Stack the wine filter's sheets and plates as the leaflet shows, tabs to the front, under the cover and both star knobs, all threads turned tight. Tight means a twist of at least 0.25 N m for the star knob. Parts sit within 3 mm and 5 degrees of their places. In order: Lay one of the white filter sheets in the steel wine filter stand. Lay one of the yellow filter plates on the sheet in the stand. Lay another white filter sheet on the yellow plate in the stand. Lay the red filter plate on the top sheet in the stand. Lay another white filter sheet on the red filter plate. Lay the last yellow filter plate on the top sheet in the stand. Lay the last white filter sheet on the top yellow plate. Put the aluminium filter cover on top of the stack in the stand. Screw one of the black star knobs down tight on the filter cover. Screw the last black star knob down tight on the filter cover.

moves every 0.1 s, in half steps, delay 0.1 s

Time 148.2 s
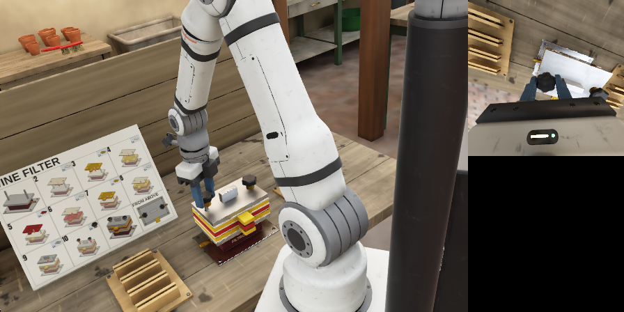C531 R462655457499600500553500585037e496523413

R498496496
R497498495
R497502495
R498510496
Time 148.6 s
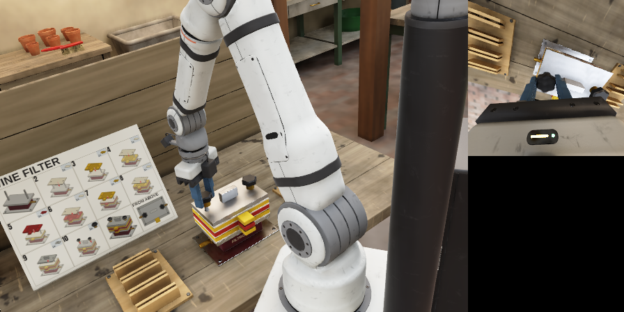C531 R461655457500600500553500585037e496522412

R500516500
R502516499
R501512497
hold
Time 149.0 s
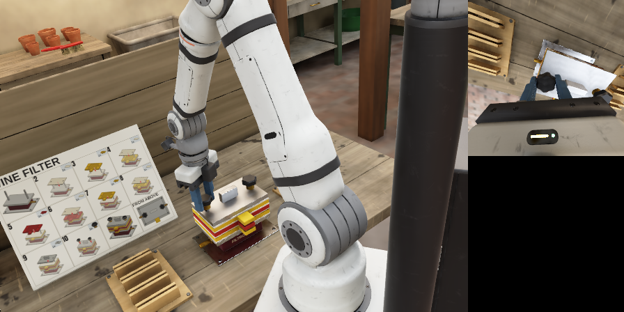C531 R461657457500600501552500585037e495523413

hold
R501508497497500499510
hold
hold
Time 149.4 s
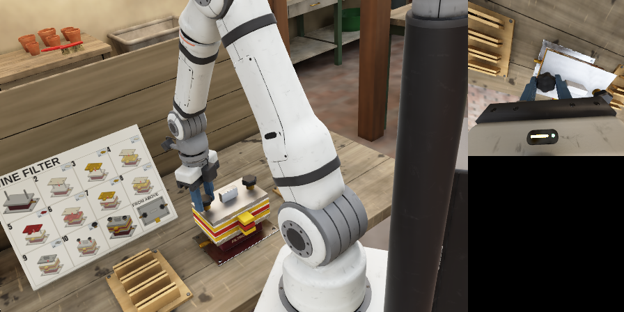C531 R461657457499600501553500585037e495523413

R500504500
hold
hold
R500498500
